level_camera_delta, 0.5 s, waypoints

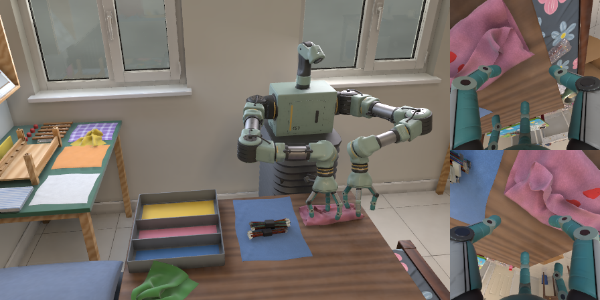R 370 901 1178, 4 96 -29, 99 -1 13, 89, tips 0 -53 147, 45 26 147, -46 26 147. L 507 901 1204, 4 96 -29, 99 0 13, 89, tips 0 53 147, 46 -26 147, -45 -26 147. Base. Camera 973, -1 47 88, 100 2 0

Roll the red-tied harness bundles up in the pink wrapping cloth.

R500517502500500500501t500500500i500500500m500500500 L499517505500500500501t500500500i500500500m500500500 B500500500
